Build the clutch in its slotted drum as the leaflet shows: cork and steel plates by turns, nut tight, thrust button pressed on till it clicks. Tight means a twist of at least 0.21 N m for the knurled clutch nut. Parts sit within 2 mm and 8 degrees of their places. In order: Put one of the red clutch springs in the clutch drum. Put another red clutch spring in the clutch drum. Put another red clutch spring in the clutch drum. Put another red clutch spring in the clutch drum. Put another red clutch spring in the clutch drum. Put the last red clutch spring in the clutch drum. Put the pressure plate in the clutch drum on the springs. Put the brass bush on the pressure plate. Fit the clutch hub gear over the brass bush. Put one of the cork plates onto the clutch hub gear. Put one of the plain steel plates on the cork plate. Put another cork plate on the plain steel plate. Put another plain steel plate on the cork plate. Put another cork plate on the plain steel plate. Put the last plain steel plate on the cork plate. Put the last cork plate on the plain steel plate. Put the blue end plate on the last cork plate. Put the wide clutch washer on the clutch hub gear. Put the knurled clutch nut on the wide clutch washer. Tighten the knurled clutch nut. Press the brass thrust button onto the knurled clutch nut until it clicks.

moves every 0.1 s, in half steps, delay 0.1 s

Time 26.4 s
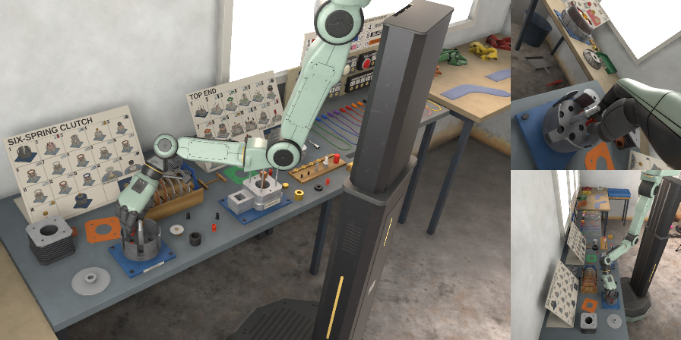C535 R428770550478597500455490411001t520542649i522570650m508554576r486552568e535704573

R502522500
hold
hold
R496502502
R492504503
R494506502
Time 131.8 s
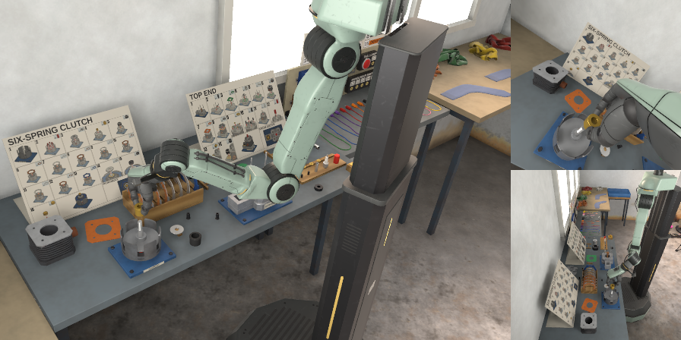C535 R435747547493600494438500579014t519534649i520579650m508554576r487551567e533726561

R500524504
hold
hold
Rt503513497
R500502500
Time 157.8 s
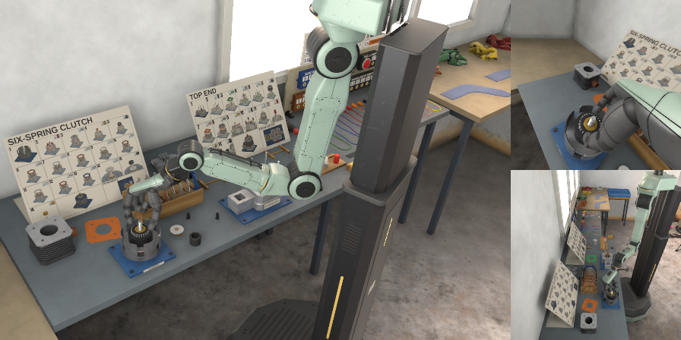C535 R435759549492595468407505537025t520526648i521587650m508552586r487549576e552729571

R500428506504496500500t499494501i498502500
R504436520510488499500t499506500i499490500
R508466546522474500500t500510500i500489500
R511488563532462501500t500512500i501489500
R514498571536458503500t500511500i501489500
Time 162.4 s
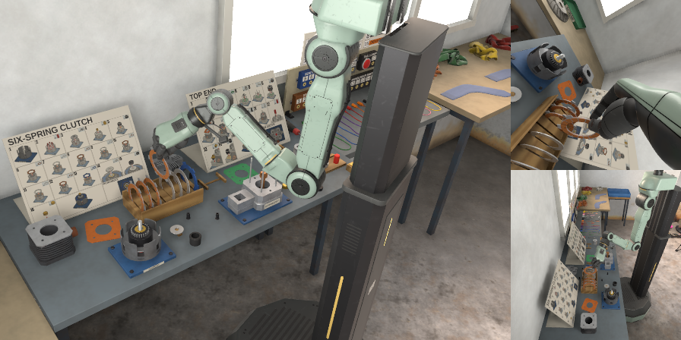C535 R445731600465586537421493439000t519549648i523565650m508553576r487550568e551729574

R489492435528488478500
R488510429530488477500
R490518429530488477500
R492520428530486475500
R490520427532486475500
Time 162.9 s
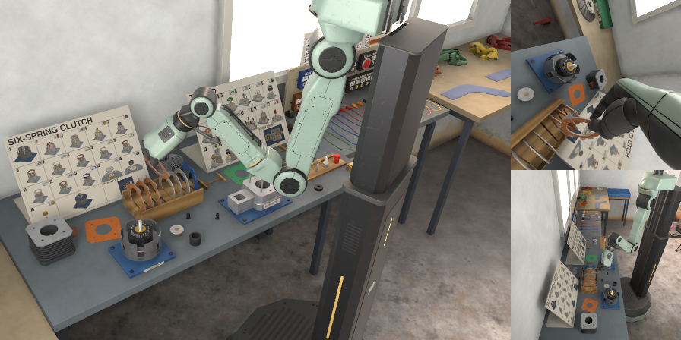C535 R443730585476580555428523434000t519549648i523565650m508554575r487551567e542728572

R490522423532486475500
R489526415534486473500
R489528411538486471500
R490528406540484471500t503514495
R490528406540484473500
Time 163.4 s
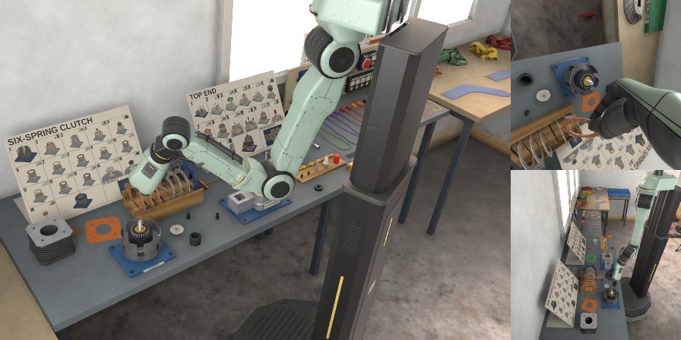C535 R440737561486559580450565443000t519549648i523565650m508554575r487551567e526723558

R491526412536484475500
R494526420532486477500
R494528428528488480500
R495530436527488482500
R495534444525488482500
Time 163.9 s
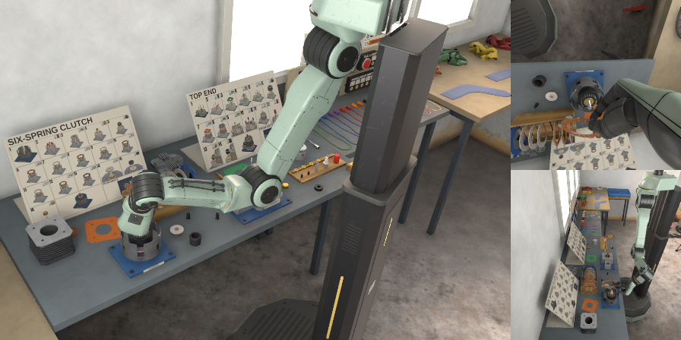C535 R438744539485532594475590465000t520549648i523565650m508554575r487551567e516716542

R497550464515492485500
R499566486505498488500
R500562498
R498546502498498498500
R500526502
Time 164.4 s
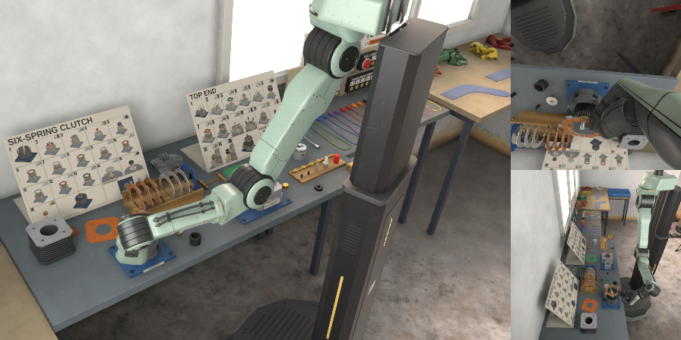C535 R437758532485523596486596475000t520549648i523565650m508554575r487551567e513712536

hold
hold
R500500500t504514495i501486495
hold
R500506502500500502500
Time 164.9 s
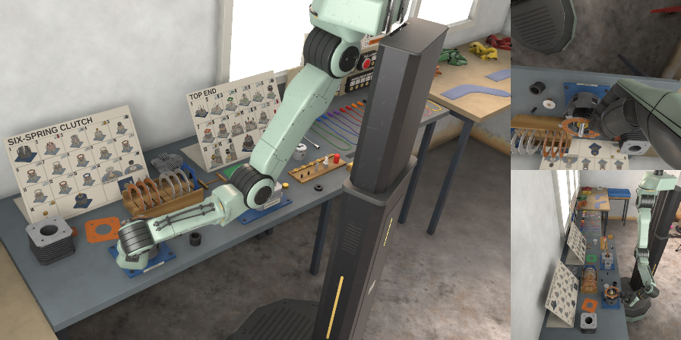C535 R437760532484523596487596474000t520549648i522566650m508554575r487551567e513712537

R502514506498498504500
R502522504
R500526502
R500524500
R500520498498500500500
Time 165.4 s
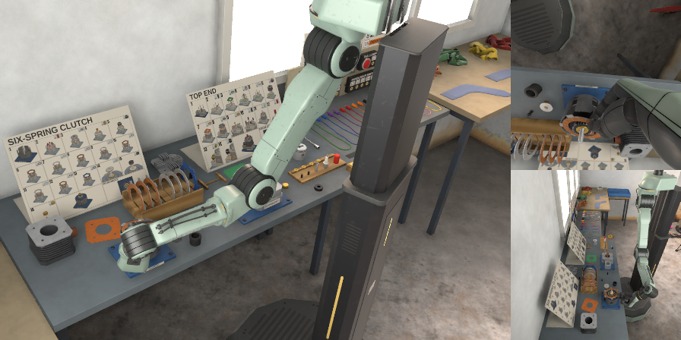C535 R437765533483524596485595474000t520549648i522565650m508554575r487551567e514713538

R500516498494500500500
R500512500490500499500
R500506500488498499500
R500502500488498499500t503511496i502489496
R500500500492500499500t501504499i501496499
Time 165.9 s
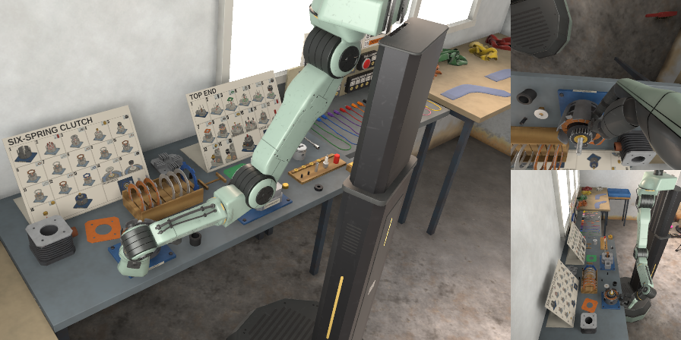C535 R437769533482531593486593466000t520549648i522565650m508554575r487551567e515714540

R500498500t500499500i500501500
hold
Rt500499500
Ri500501500
Rt501498500i500502500
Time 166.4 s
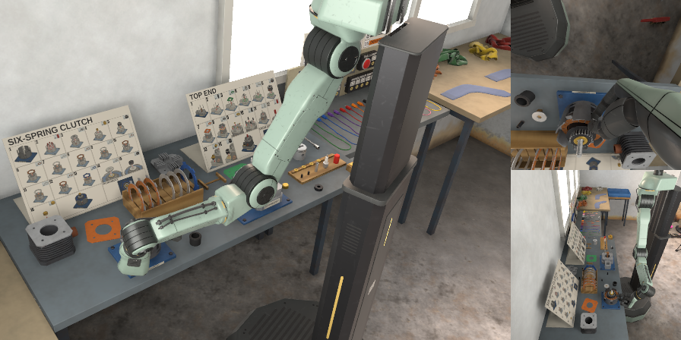C535 R437769533483533593486592464000t520546649i522567650m508554575r487551567e515715540

hold
hold
hold
hold
R500500498
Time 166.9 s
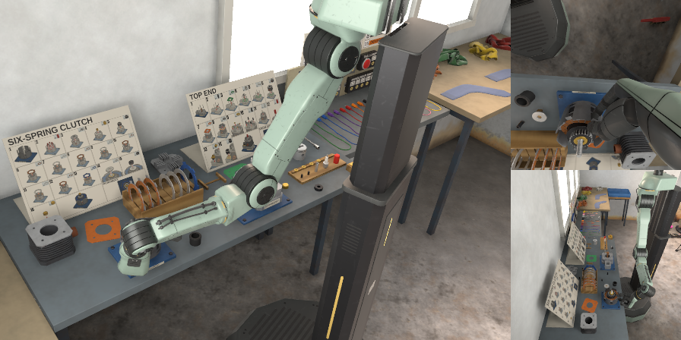C535 R437769533483533593486592464000t520545649i522569650m508554575r487551567e515715540

R502500494
R501500490
R503500488
R503500486
R503500484
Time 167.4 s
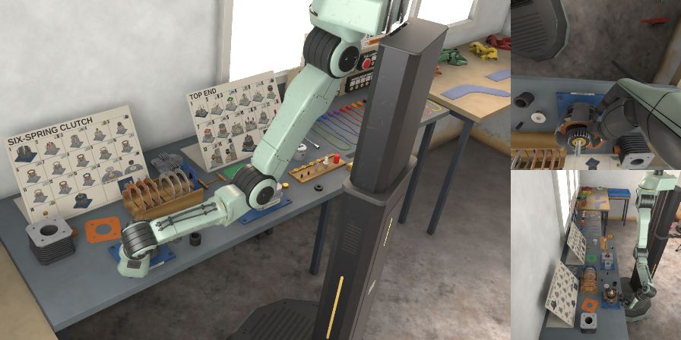C535 R437769531483533593486592464000t520544649i522569650m508554575r487551567e515714539

R503498484t499497500i499502500m500500502r500499503
R503498488m500499508r500499506
R502500494t499497500i499502500m500499506r500499507
R500500498i500501500m500499509r500499507
Rt500499500m500500506r500499506
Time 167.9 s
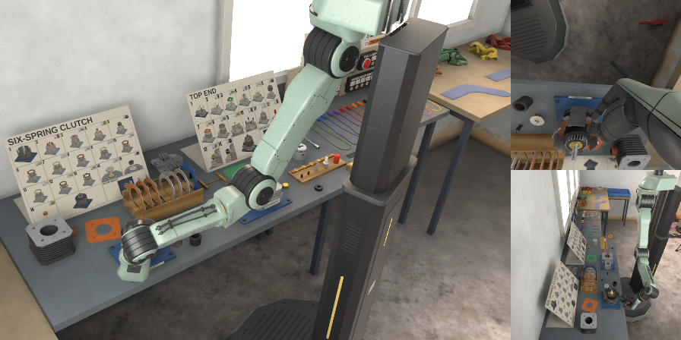C535 R438769527483533593486592464001t520541649i521571650m508553582r487550574e514713537

Rm500500506r500498505
R500496500r500499503
R500480500m500500502
R500458500
R500434502498500500500
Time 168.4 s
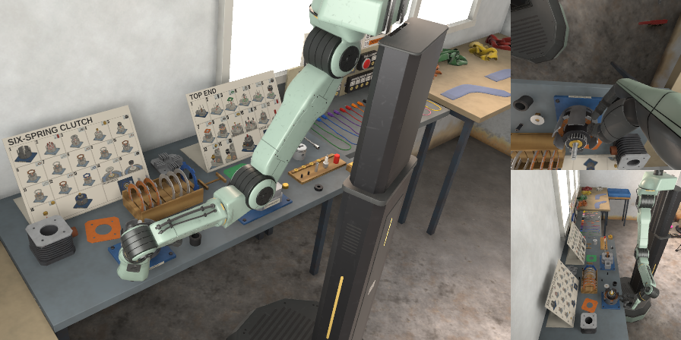C535 R438767527483533593486592464002t520541649i521571650m508553588r487548579e514713537

R503420508498502500500
R504426526493506507500
R506442548485510513500
R508464572479514518500
R511484587476518520500
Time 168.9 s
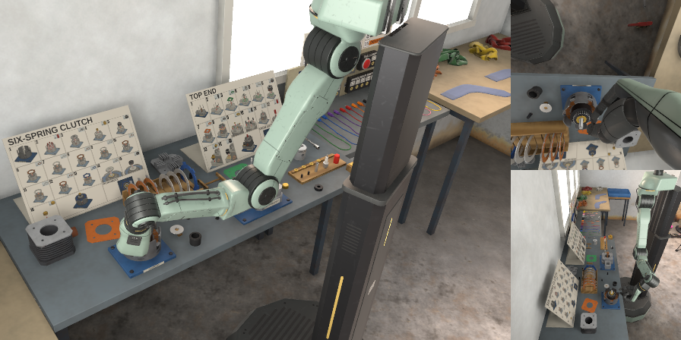C535 R439748534484542589478587455002t520541649i521571650m508553589r487548579e519718545

R512494595472520524500
R512496601470520527500
R513496607468520529500
R515498607466522529500
R516498603468520527500
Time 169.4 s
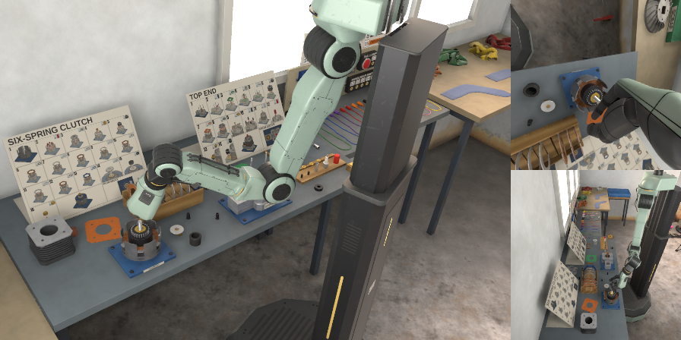C535 R442747561486564576450561439002t520541649i521571650m508553589r487548579e536727565

R514496597472518524500
R513496591474518524500
R513498583476516522500
R512498579476516522500
R512498579476516522500
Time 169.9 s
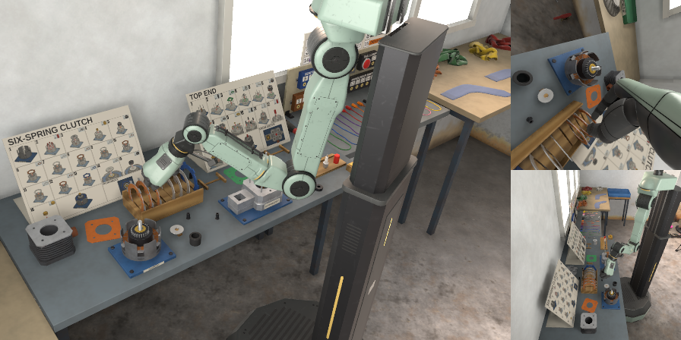C535 R446747586481580557428529437002t520541649i521571650m508553589r487548579e553729572

R512500577478514520500
R510502575480514520500
R509518561481512516500
R508542544487508511500
R504550524495504506500
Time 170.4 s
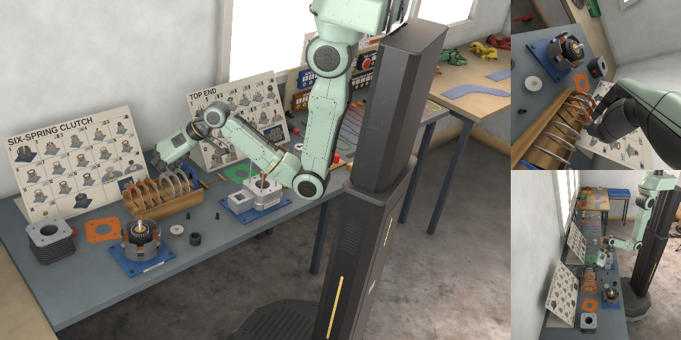C535 R448748603473586543418503442002t520541649i521571650m508553589r487548579e559729571

R503544508
R500528500
hold
hold
hold
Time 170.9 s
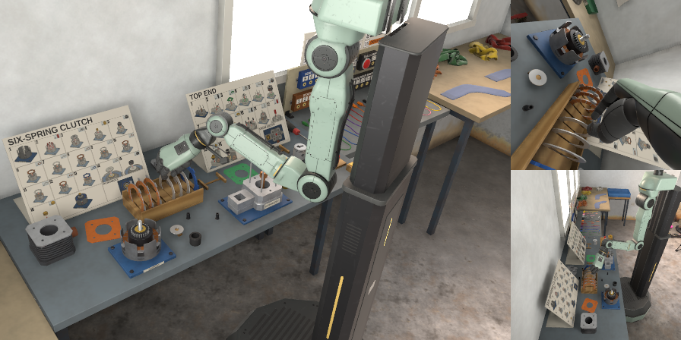C535 R449758606472587541417500444002t520541649i521571650m508553589r487548579e563729569

R500516500
R500532500
R502534500
R502528500t500501500i500498500
R502518502t500505500i501494500
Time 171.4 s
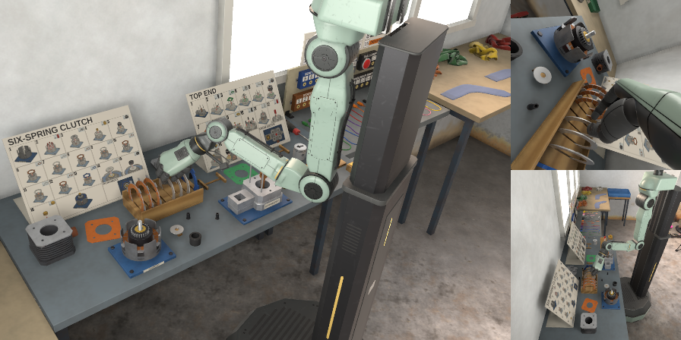C535 R449764606472587541417500444002t520541649i521571650m508553589r487548579e564729569

R504506504
Ri501494500
Rt500504500i501495500
Rt500504500i500496500
Rt500501500
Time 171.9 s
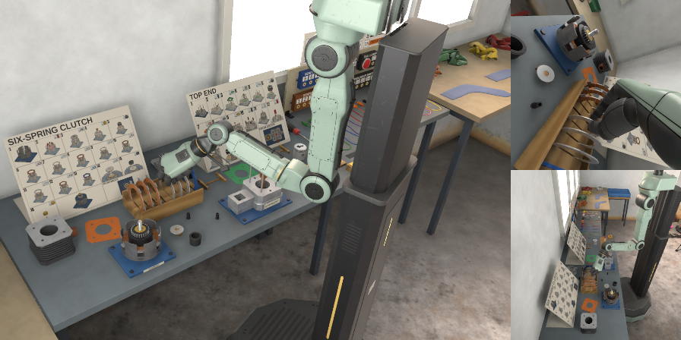C535 R449765607472587541417500444000t520546649i522565651m508553589r487548579e565729568

Rt501506498i501492497m500500499r500500499
R500500500t501512495i502488495m500500496r500500496
R500496500498500502500t502517493i503486494
R502482502496498504500t502517494i502488495m500500496r500500496
R504464504495494508500m500500496r500500497
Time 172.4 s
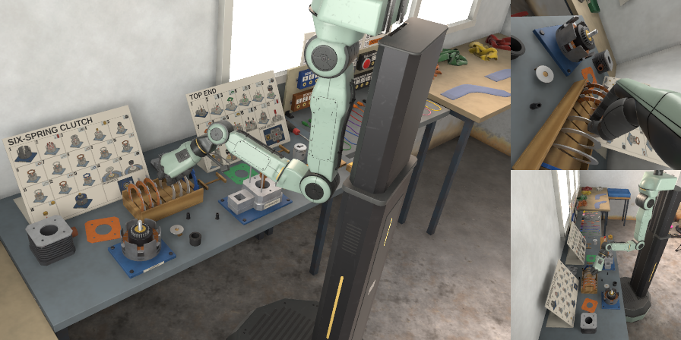C535 R449764607470587540418498443000t520545649i523560650m508553585r487548575e565729568

R504442502493494511500t501516495m500500496r500500497
R504428502493494509500i502490496m500500496r500500497
R500416500m500500496r500501497
R498412498500498498500
R495424482507498493500i501491496m500500497r500501497
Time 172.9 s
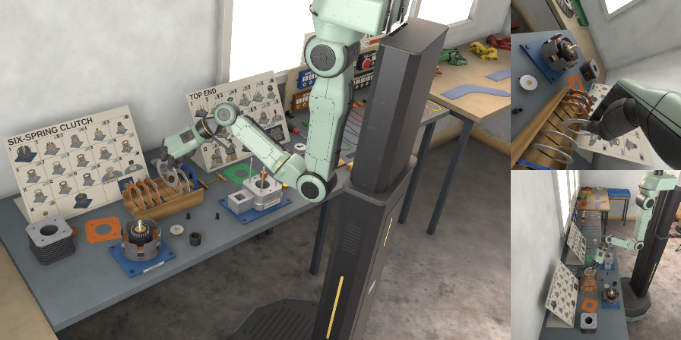C535 R450746607463586535421490440000t519544649i523559649m508553579r487549571e562729569

R491442463517496489500
R490468447523492484500t503517494m500501498r500501498
R489492439525492482500
R487504439527492482500m500501499r500502499
R487506437529490482500
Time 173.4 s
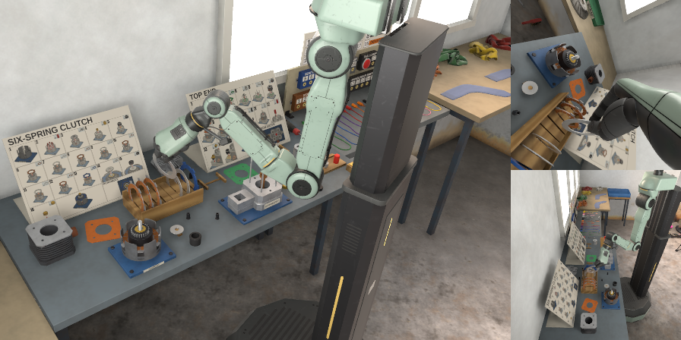C535 R447736594473582551425515436000t519545649i523559649m508554576r487551568e553729573

R487504435528490480500
R487504435528490480500
R486506431528490480500
R486508427530490479500
R486508423532488477500
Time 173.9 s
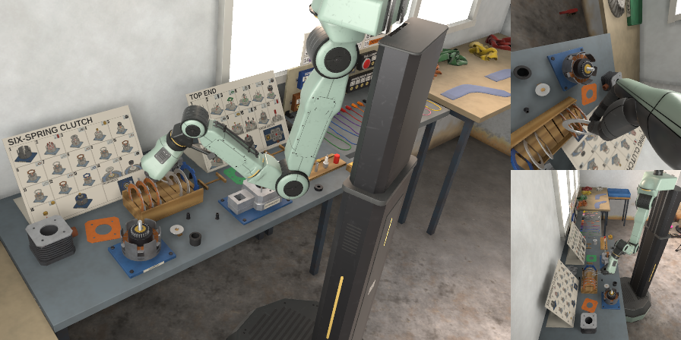C535 R444737577481570569436545438000t519545649i523559649m508554576r487552568e543728570

R485508415536488475500
R485510409540488473500
R484510407540486473500
R485510409538486475500t504517494i502492497
R487510415536488479500
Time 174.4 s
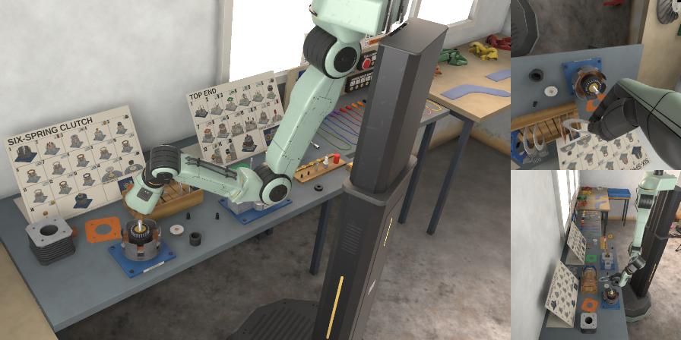C535 R440739552486540591460582458000t519545649i523559649m508554576r487552568e524722552

R490510421533488481500
R490520431529490482500
R491538445525492482500
R493556460517494485500
R497568482509496489500
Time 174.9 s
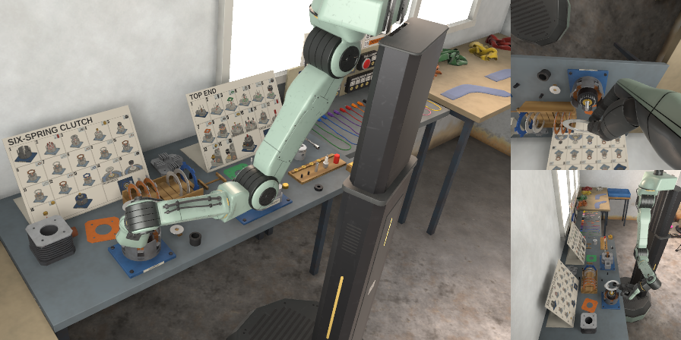C535 R437746534483516597478596480000t520545649i524559650m508554576r487552568e515713537

R500572496502498494500
R502560502
R500540502
R500520500
R500506500t504518494i500492497
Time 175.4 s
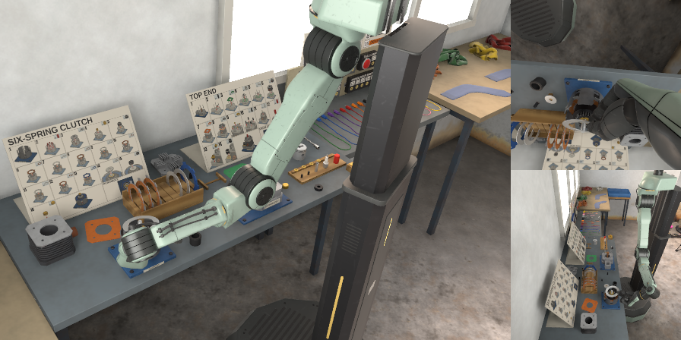C535 R437760534483515597481596482000t520545649i524559650m508554576r487552568e514712536

hold
hold
R502500502502496506500
R504502504505494512500
R506508504505494512500
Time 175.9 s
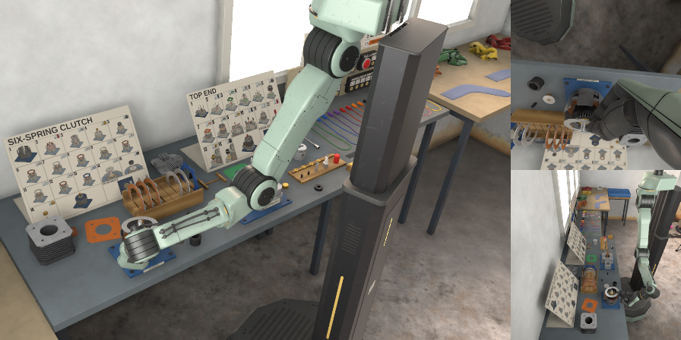C535 R437760534480514597477596482000t520545649i523560650m508554576r487552568e517714537

R504512502505494510500
R502520500
R500526500
R500526498
R502524498
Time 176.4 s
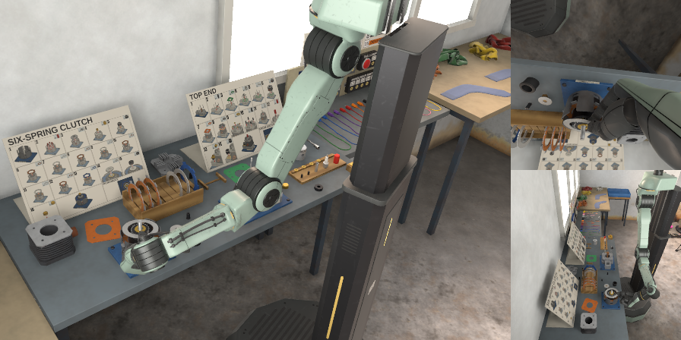C535 R437765534477510597474595484000t520545649i523560650m508554576r487552568e518715538

R502516498494500498500
R502512498488500497500t505518493i501493497
R502508502480498498500
R504502504476500496500
R504498504480500496500
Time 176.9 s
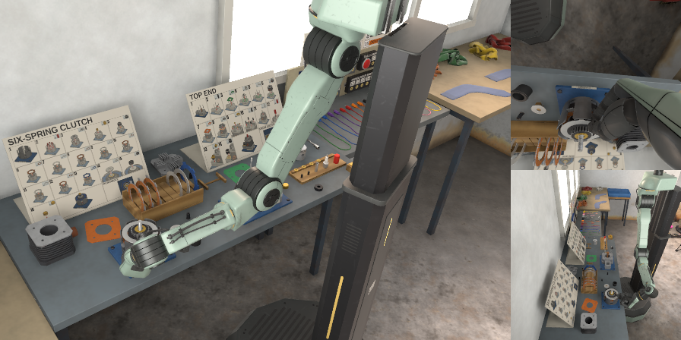C535 R437769533477524594475592471000t519545648i523560650m508554576r487552568e520717541

R504500502486500497500t504514496i501494498
R504500502492500499500t501505499i500498500
Rt500499500i500500501
hold
Rt501498500i500499500
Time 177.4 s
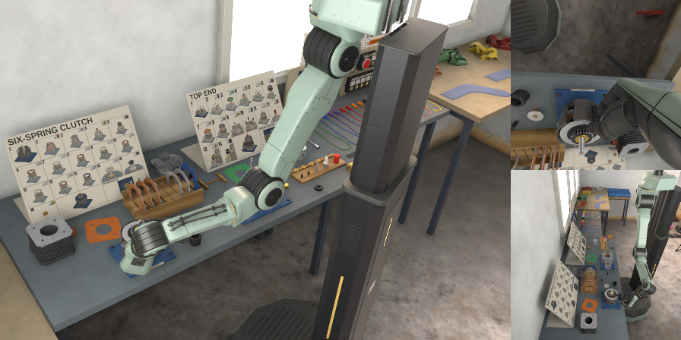C535 R437769534477531592477590464000t518544648i522562650m508554576r487552568e521718543

Rt501499500
Rt501497500i499502501
Rt501495500i499506501m500499504r500499503
Ri498513501m500500507r500499506
Rt500498500i498514500m500500507r500499506
